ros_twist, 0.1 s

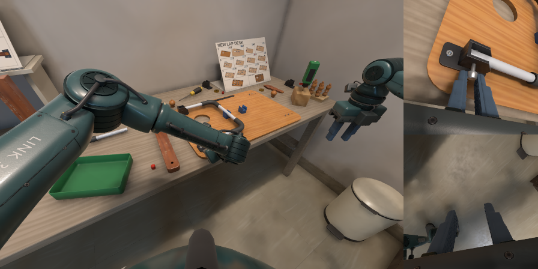R 507 -449 117, 0 -1 -100, -2 -100 1, 40. L 538 -46 37, 72 18 -68, 47 -84 27, 12. Base. Head 0 40. Camera 114 0 456, 77 0 -64, 0 -100 0

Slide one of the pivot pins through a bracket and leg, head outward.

right_twist: {linear: {x: 0.000, y: 0.000, z: 0.000}, angular: {x: 0.00, y: 0.00, z: 0.00}}
right_gripper: {position: 0.040}
left_twist: {linear: {x: 0.035, y: 0.016, z: 0.000}, angular: {x: 0.00, y: 0.00, z: 0.00}}
left_gripper: {position: 0.000}
cmd_vel: {linear: {x: 0.000, y: 0.000}, angular: {z: 0.00}}
head: {pan: 0.00, tilt: 0.00}
